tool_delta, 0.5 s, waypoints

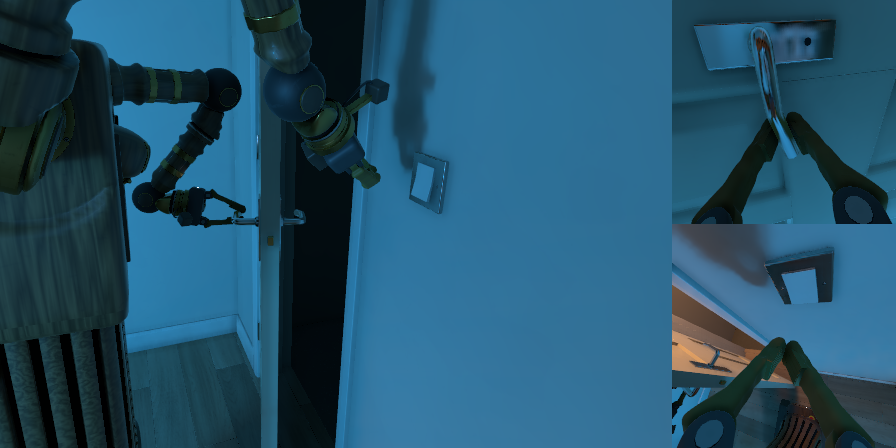R 57 164 666, 49 61 62, 36 50 -78, 0. L -215 365 1026, 97 19 14, -16 96 -21, 8. Camera 1373, 2 35 94, 100 -5 0

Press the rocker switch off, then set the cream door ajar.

R500501501500500500501 L496499460501505508492
